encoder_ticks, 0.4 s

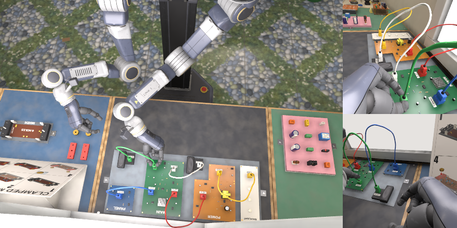R joints -1 26 52 97 36 -110 -20, 457 -270 114, -1 67 -74, 100 1 0, 21, tips 15 22 124, 16 72 125, 7 44 74, -10 41 66, -21 39 59. L joints -57 48 26 44 -74 -88 146, 577 -40 63, 67 2 -74, 1 -100 -1, 0, tips 15 -37 125, 15 -61 125, 7 -44 64, -10 -43 57, -21 -41 52. Torso joints 562. Base. Camera 789 63 1092, -38 -5 -92, -9 100 -1
2032,2341,2638,3157,2458,800,1824,21,15,22,124,16,72,125,7,44,74,-10,41,66,-21,39,59,1400,2598,2348,2550,1208,1046,3706,0,15,-37,125,15,-61,125,7,-44,64,-10,-43,57,-21,-41,52,562,0,0,2048

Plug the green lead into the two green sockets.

2029,2341,2637,3158,2457,803,1827,21,15,22,124,16,71,125,6,43,73,-10,41,66,-21,39,60,1400,2598,2348,2550,1208,1046,3706,0,16,-45,122,17,-53,123,6,-45,64,-10,-42,57,-21,-41,52,562,0,0,2048
